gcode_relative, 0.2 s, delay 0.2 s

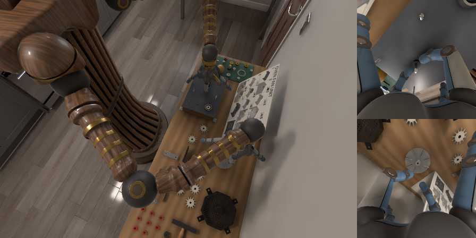R 742 -265 1056, -1 0 -100, 9 100 0, 31, tips 0 -25 179, 145 0 159, 0 25 179, -145 0 159. L 578 159 941, 11 -1 -99, -7 -100 0, 26, tips 0 23 162, 134 0 167, 0 -23 162, -134 0 166. Base. Camera 559 -538 1938, -11 39 -91, 98 22 -2

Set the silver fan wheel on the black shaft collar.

T1 G91 G1 X0.7 Y-0.1 Z-28.8 A0.3 B0.1 C-0.7 S30.9
T2 G91 G1 X0.0 Y1.8 Z23.5 A0.0 B0.0 C0.0 S28.9
T2 M100 (thumb) 0.0 1.8 0.8
T2 M100 (index) 1.0 0.0 -1.3
T2 M100 (middle) 0.0 -1.6 0.8
T2 M100 (ring) -0.8 0.0 -1.4
